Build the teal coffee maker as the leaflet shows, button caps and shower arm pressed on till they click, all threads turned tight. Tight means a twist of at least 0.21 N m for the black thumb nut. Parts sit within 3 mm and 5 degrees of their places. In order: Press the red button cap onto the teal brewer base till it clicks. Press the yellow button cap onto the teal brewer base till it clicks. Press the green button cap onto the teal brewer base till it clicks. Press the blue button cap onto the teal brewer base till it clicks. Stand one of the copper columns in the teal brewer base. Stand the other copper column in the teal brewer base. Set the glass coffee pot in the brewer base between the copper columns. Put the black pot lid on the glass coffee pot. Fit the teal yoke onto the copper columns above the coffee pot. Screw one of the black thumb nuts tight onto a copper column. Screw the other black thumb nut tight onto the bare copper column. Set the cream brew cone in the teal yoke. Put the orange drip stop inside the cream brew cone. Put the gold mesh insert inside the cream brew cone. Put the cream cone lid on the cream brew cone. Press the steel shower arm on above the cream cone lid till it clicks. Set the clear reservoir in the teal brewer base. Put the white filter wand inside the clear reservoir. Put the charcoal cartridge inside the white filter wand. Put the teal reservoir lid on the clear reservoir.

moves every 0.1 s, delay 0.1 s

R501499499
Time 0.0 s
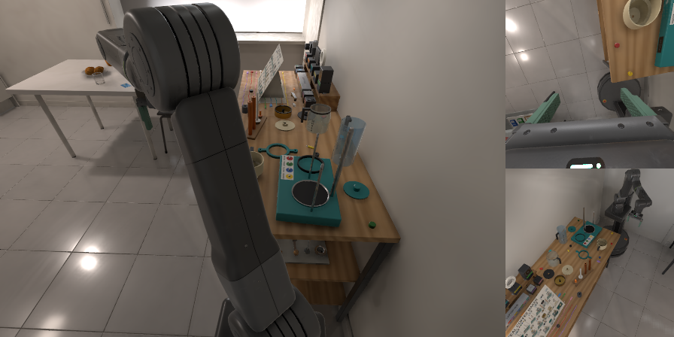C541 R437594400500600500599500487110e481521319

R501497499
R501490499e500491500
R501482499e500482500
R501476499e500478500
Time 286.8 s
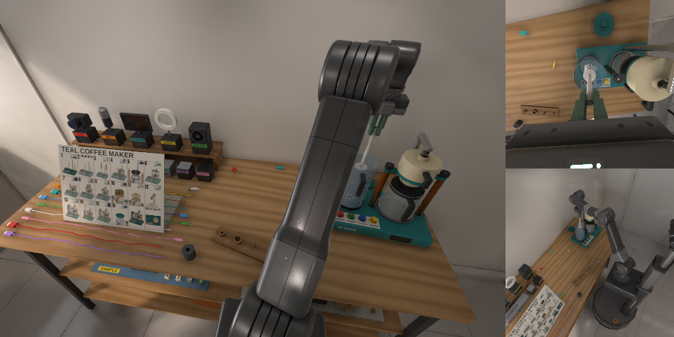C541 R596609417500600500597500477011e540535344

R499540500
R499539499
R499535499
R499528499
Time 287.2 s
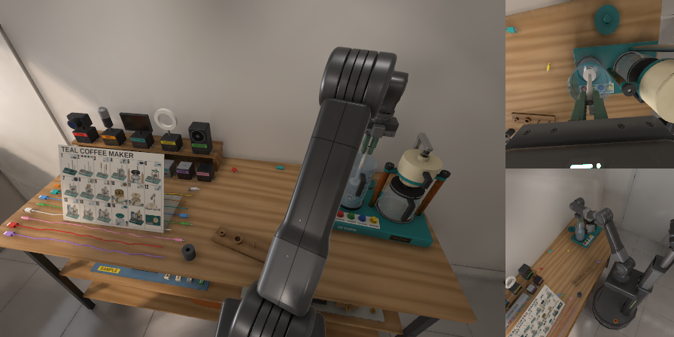C541 R596627417500600500597500477011e542539347

R499516499
hold
hold
hold
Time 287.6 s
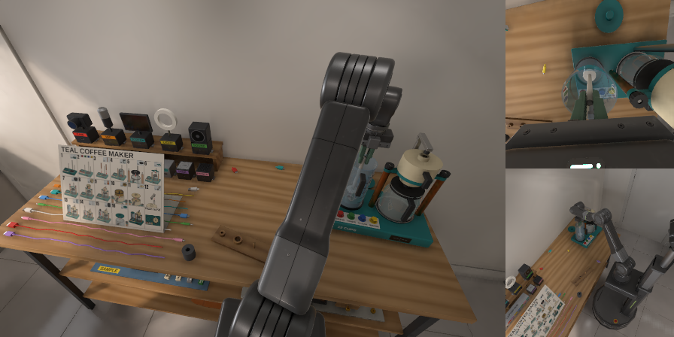C541 R596635417500600500597500477011e543541349

hold
hold
R498498499
R497498499
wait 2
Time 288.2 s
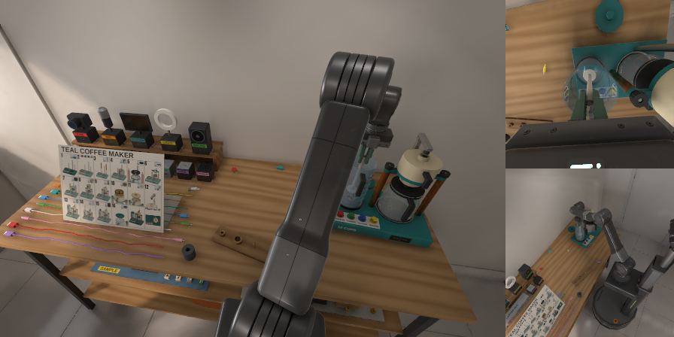C541 R595635417500600500597500477011e542541349

hold
R500509499
R500519499499500500500
R500519499
R499513499
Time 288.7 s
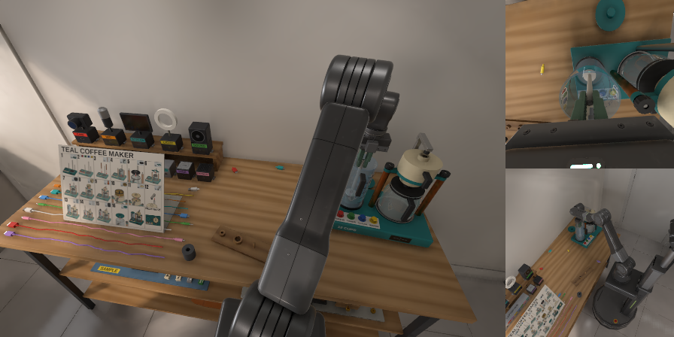C541 R595641417500600499597500477011e543542350

R499509499
R499509499
hold
R499501499
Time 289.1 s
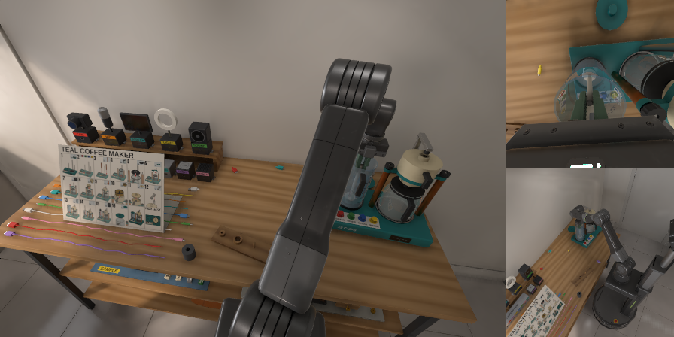C541 R596645417500600499597500477011e544544352

hold
hold
R499500499500500500511
hold
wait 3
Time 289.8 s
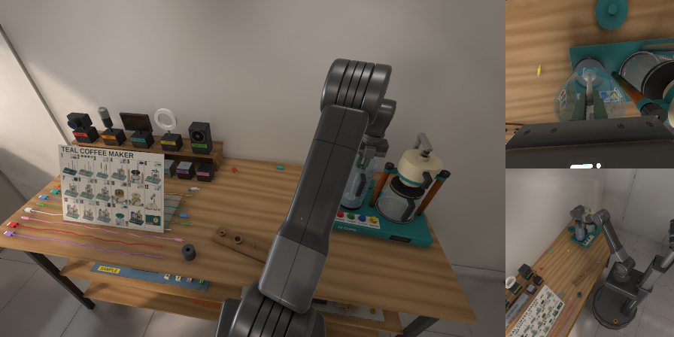C541 R596645417500600499597500477017e544544352

hold
hold
hold
hold
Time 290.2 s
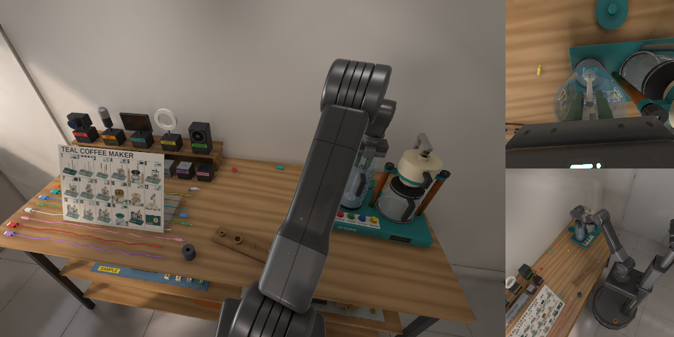C541 R595645417500600499597500477022e544544352

hold
hold
hold
hold
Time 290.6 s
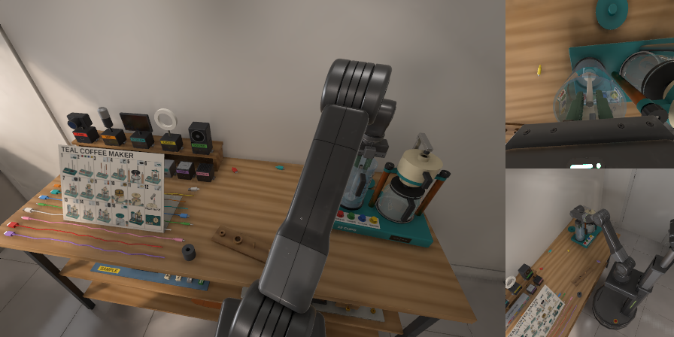C541 R595645417500600499597500477022e544544352

hold
hold
hold
hold
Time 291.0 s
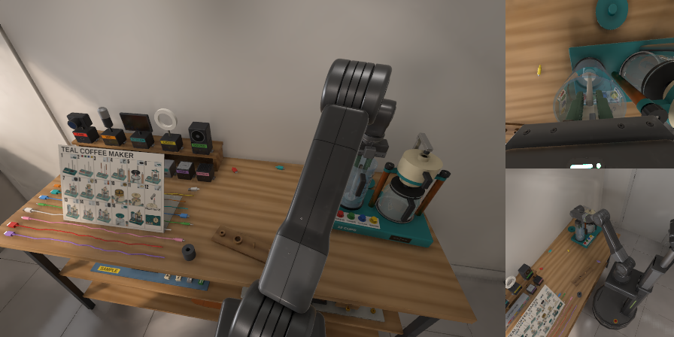C541 R595645417500600499597500477022e544544352

hold
hold
hold
hold
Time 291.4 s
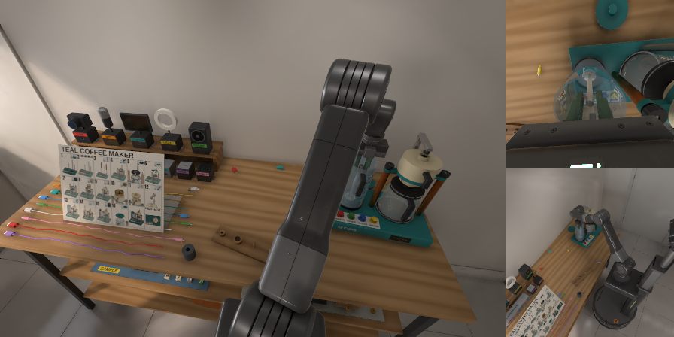C541 R595645417500600499597500477022e544544352

R499476499
R496455498500500500534
R482459492
R466476487
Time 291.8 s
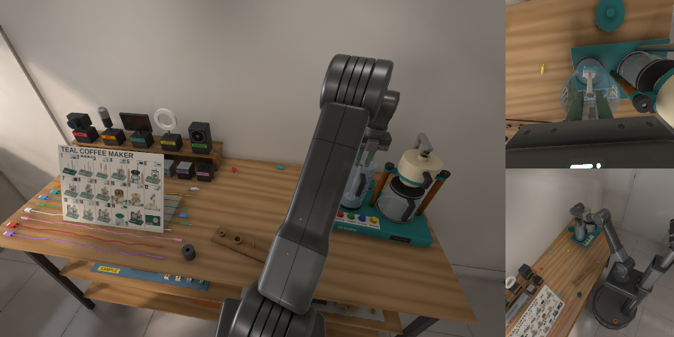C541 R595636416500600499597500477022e542541349

R455490484500499500500
R450499482
R449506482500499500500
R450510482500499500500
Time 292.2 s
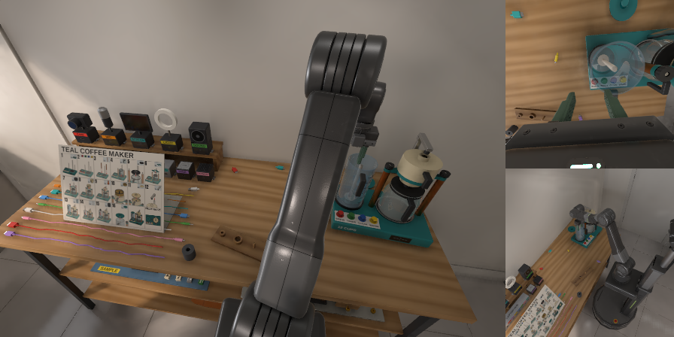C541 R578630410500600499597500478056e532531340

R450514482
R451516482500499500500
R452516482
R452517482500499501500
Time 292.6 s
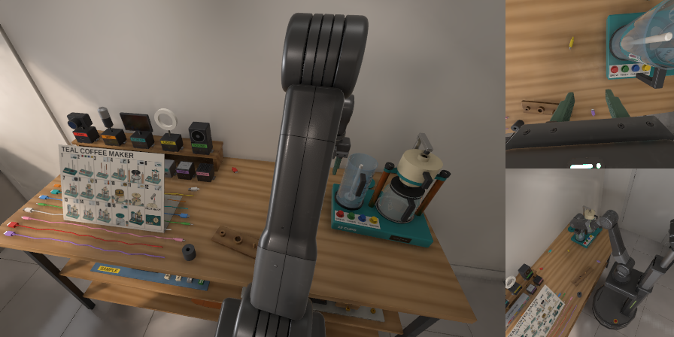C541 R556636402501600499598499479056e522525334

R452517482
R452517482500499500500
R452517481500499500500
R452517482500499501500
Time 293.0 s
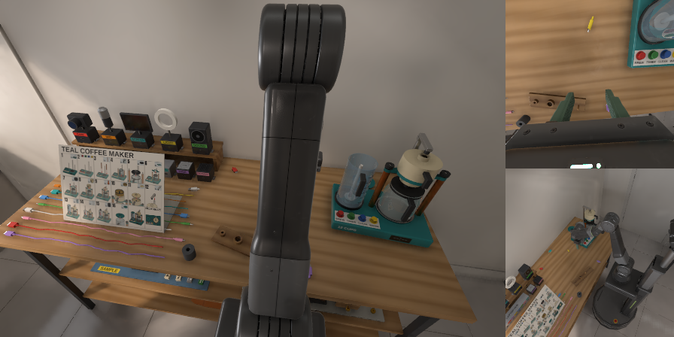C541 R535644394501600499598499480056e513522330

R452516482
R452517482500499501500
R452517482
R453517482500499500500
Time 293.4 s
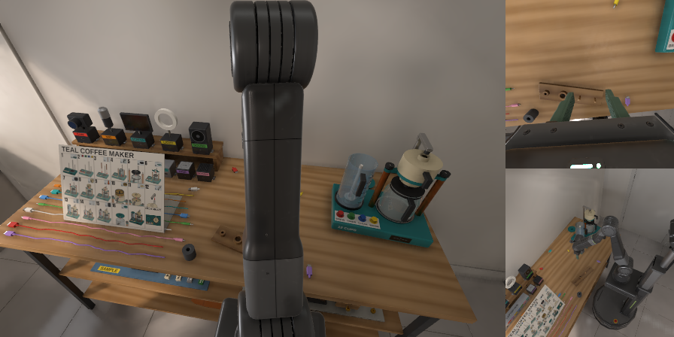C541 R513652386500600499598500482056e504521329

R453517482
R452517482500499501500
R452517482500499501500
R453517482
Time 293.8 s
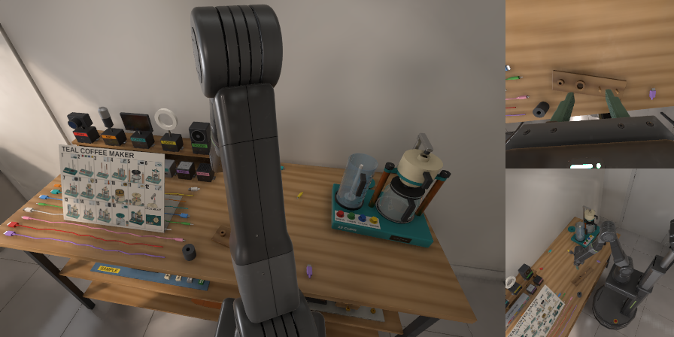C541 R492660378501600499599499483056e492523329

R453517482500499501500
R452517482
R452517482500499501500
R453518483
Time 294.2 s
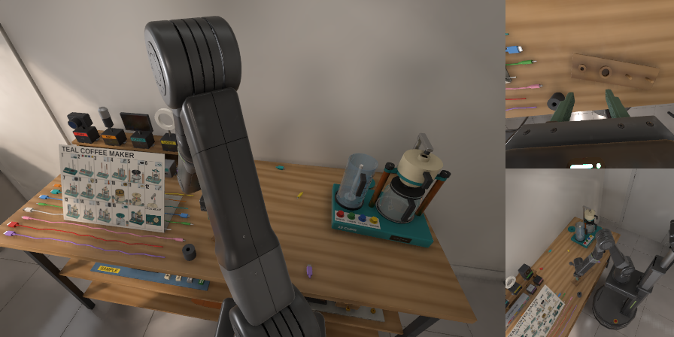C541 R471668370501600500599499484056e479526329

R454517483500499501500
R455516484
R464513487
R475509491500499500500
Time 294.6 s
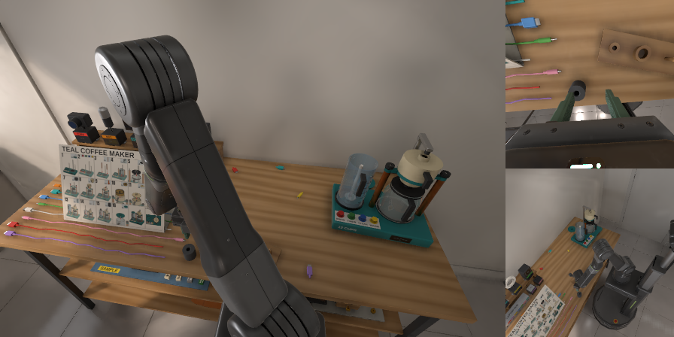C541 R451675362500600500599500485056e463532327

R488504496
R497501498
R501499500500500501500
R501499500
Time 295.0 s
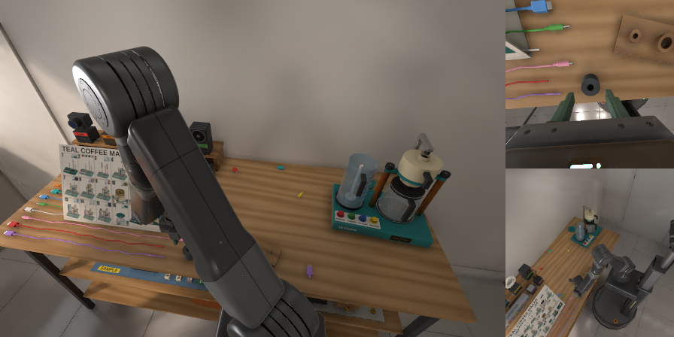C541 R444678359501600500599499486056e458534326

R501501500
R502511500
R503521500
R502523500
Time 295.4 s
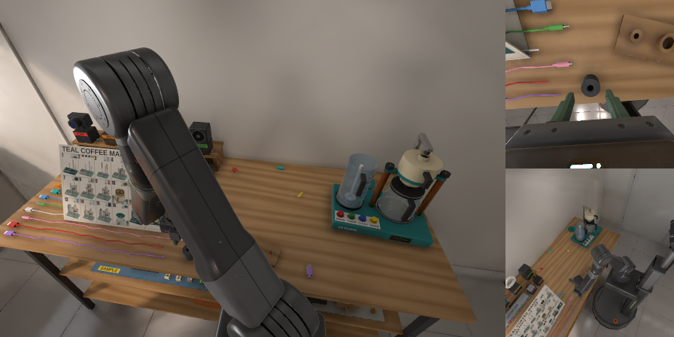C541 R444680360500600500599500486056e457536327

R501518500
R501510500
hold
hold
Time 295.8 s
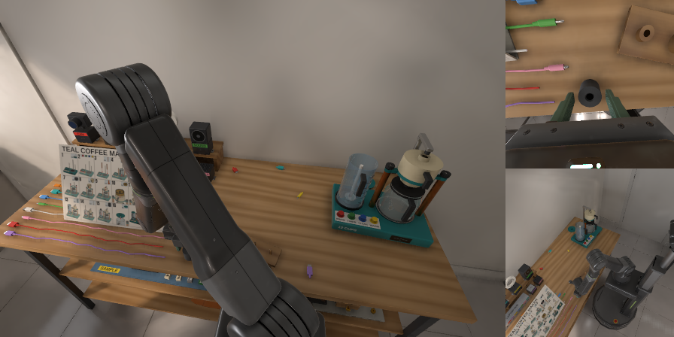C541 R445688360500600500599500486056e452541332

R501499499500500500460
R501499499500500500460
R501499500500500500460
R501499500500500500460
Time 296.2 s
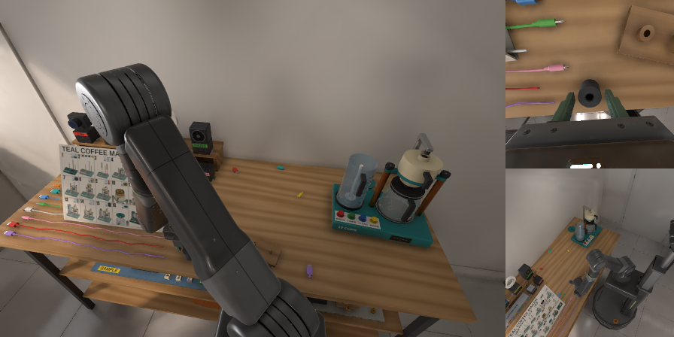C541 R445688360500600500599500486043e452541332

R500500499500500500490
R500500499500500501490
R501500499500500501490
R501500500
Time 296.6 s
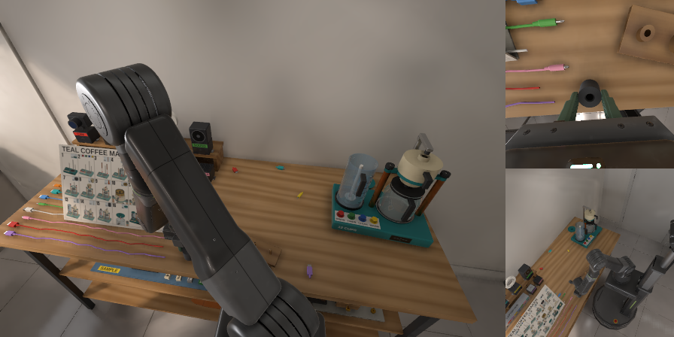C541 R444688360499600500599500486040e452541332

hold
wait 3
R501496500
R503491500
R515483504500498500500
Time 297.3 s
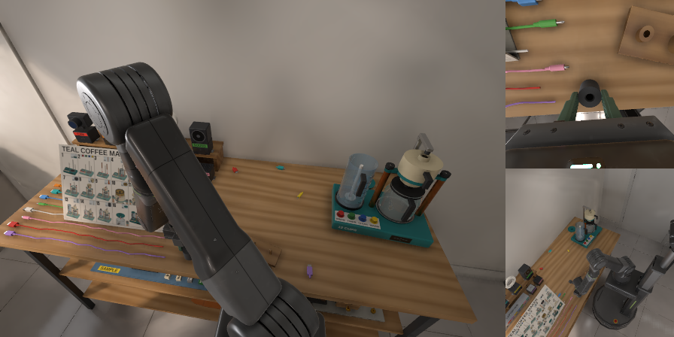C541 R445687360500600500599500486040e453541332

R529476509500496500500
R540474514500495500500
R546476516500495499500
R548478516500494499500
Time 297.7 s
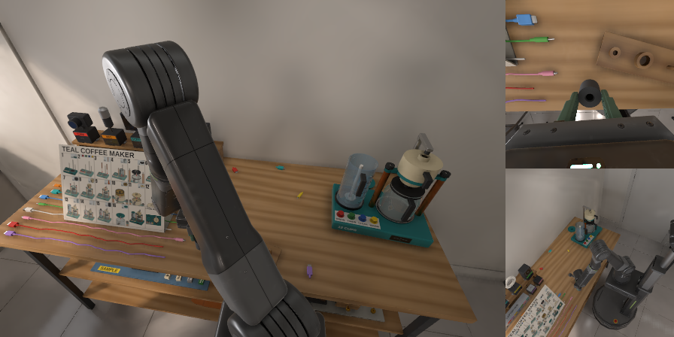C541 R458677365499600499600501492040e464533331

R548478517501494500500
R549477517501494500500
R549477516500494499500
R549478516500494499500
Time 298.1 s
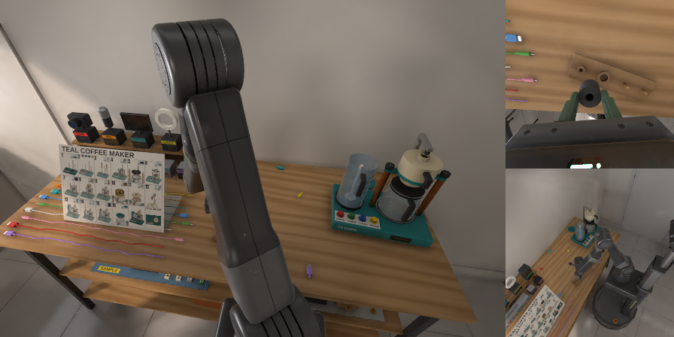C541 R479667373499600500600501502040e481527331

R549478517500493499500
R548477518500493499500
R548477517500494499500
R548478517500494499500
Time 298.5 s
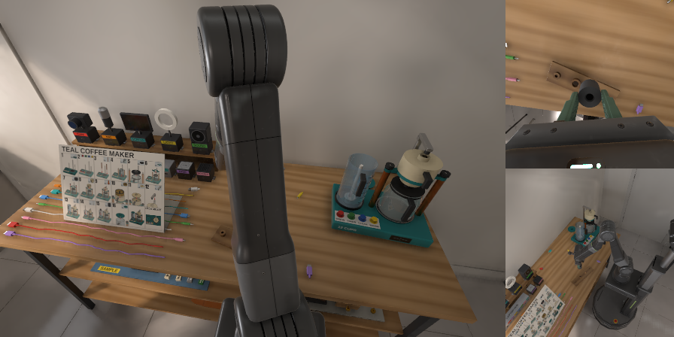C541 R500657381499600499599501512040e496522329

R549478517500494499500
R548477517501494500500
R548477517501494500500
R548478516500494499500
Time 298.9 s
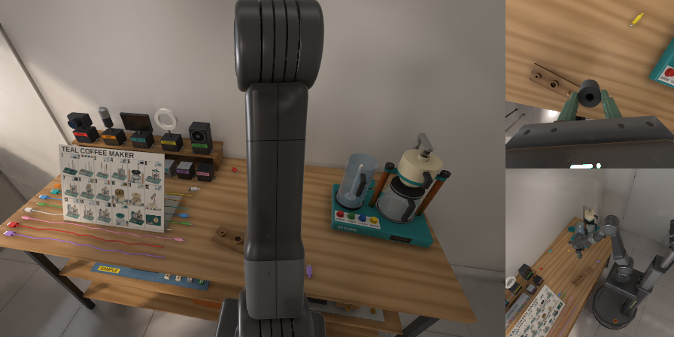C541 R524646390499600500598501522040e509521328

R548478516500494499500
R548478517500494499500
R547478517500493499500
R547477516500493500500
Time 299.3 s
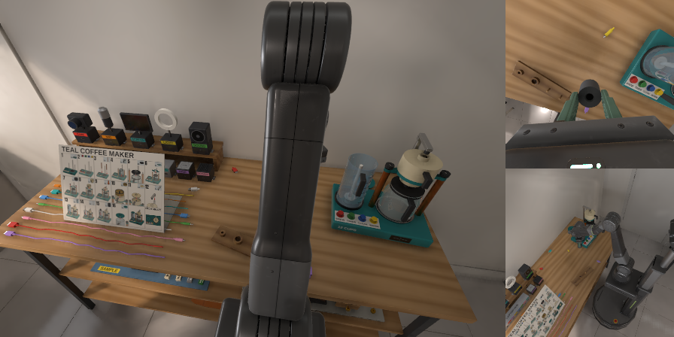C541 R542638397500600500595500530040e515521329

R547477516500494500500
R548478516500494499500
R548479516500494499500
R548481516500494500500
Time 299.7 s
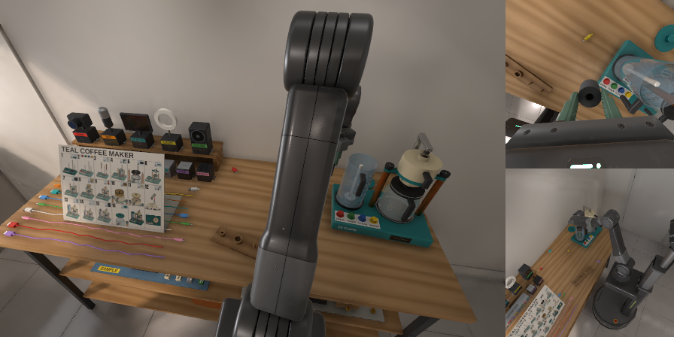C541 R564628405500600499592500540040e523524333

R549484517500494500500
R549488517501494499500
R547492516501494499500
R539495513500495500500
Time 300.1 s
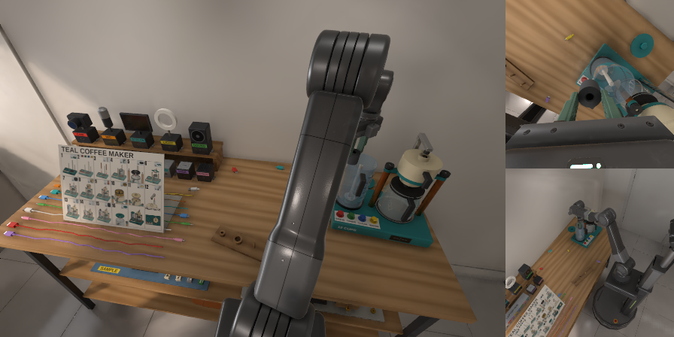C541 R585622413500600499588500548040e534531340

R527497509500496500500
R513498504
R503499500
hold
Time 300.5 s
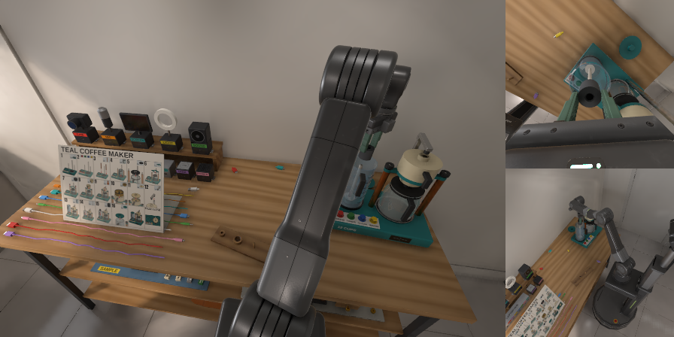C541 R596621416500600499585501552040e541538346

hold
hold
R498512500
R498524500
R499525500
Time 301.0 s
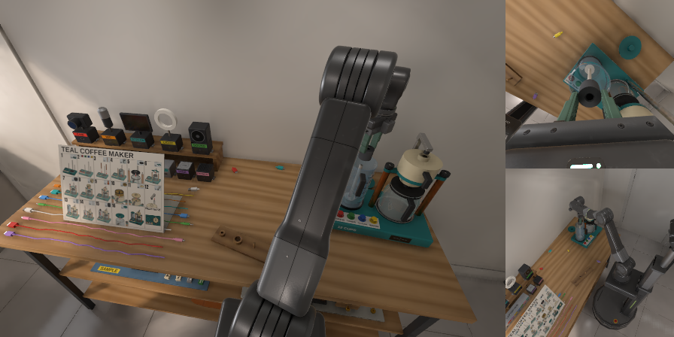C541 R596623417500600499585501552040e541538347

R499521499
R498527498
R498536499
R499541500
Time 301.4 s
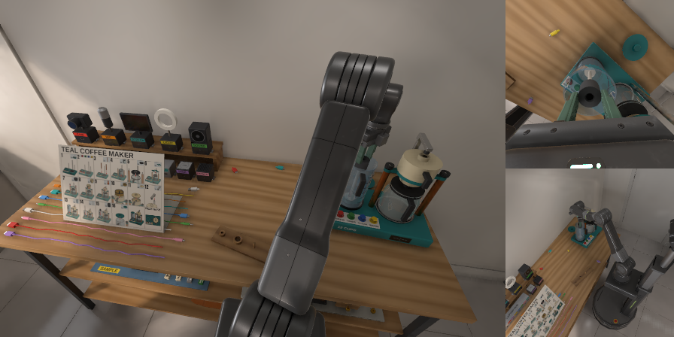C541 R595638417500600499585501552040e543543351

R499540499
R499530498
R499517499
R499507499
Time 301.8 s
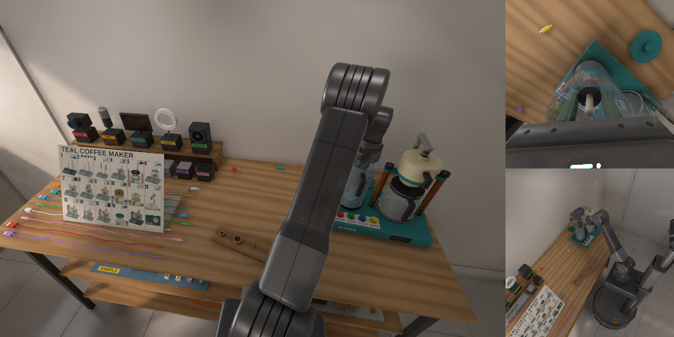C541 R595652417500600499585501552040e545547354

hold
R499499499
hold
hold
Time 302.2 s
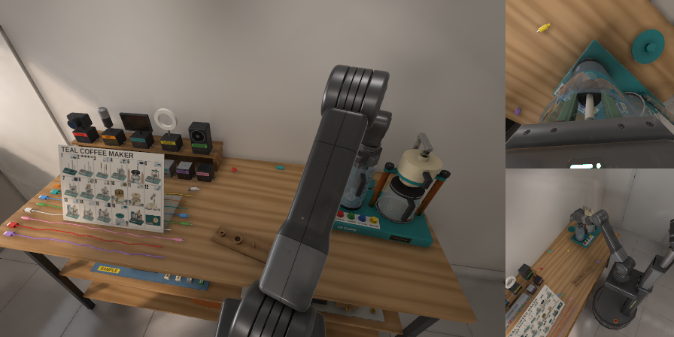C541 R595655417500600499585501552040e546548355

R499499499500500500510
R499499499500500500508
hold
hold
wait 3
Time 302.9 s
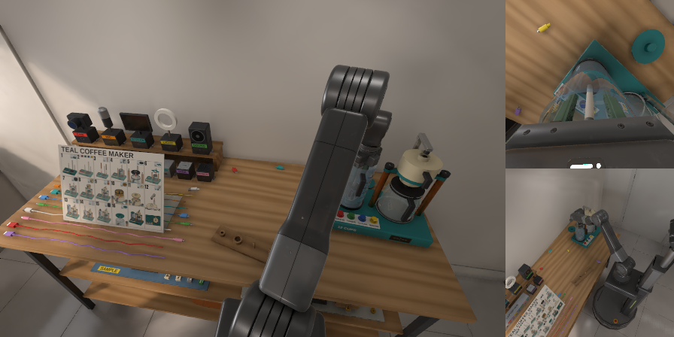C541 R595655417500600499585501552048e546548355

hold
hold
R499478499
R499456499
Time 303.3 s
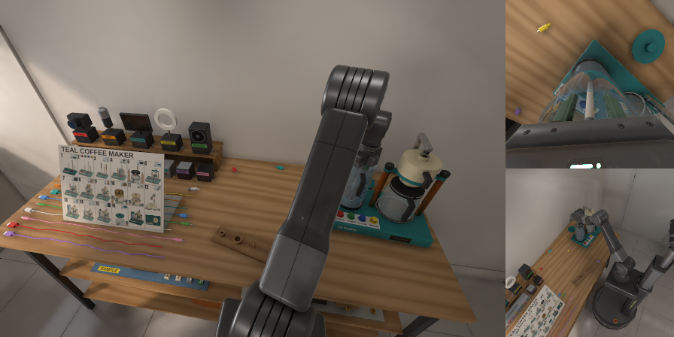C541 R595654416499600499585501552048e546548355

R499445499
R499448501500499499492
R498465512500493496500
R497483523500488493500
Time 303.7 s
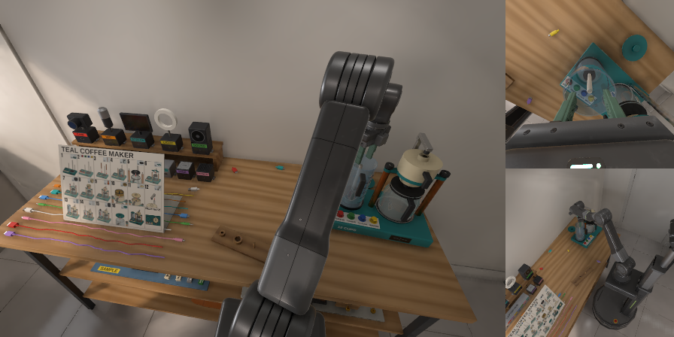C541 R595631418501600500584499554044e542541349

R499494528500485491500
R501496528500484490500
R503497526499485490500
R505497524499485490500
